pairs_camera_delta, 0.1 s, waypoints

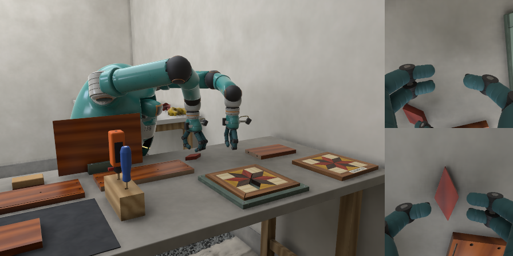R 6 100 1407, 2 98 20, 67 13 -73, 44, tips 0 -31 129, 12 30 130, -12 30 131. L 169 87 1348, 0 98 20, 11 20 -97, 35, tips 0 27 130, 12 -25 131, -12 -25 131. Base. Camera 432, -1 -98 -21

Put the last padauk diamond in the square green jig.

R: position x=-2 y=-1 z=+4 rotation rx=+0.1 ry=+0.3 rz=+0.0 grip=+1 thumb thumb_x=+0 thumb_y=+0 thumb_z=+0 index index_x=+0 index_y=+0 index_z=+1 middle middle_x=+0 middle_y=+1 middle_z=+1 | L: position x=+0 y=+0 z=-1 grip=+1 thumb thumb_x=+0 thumb_y=+1 thumb_z=+0 index index_x=+0 index_y=+0 index_z=+0 middle middle_x=+0 middle_y=-1 middle_z=+0 | base forward=+0 left=+0 turn_left=+0.0
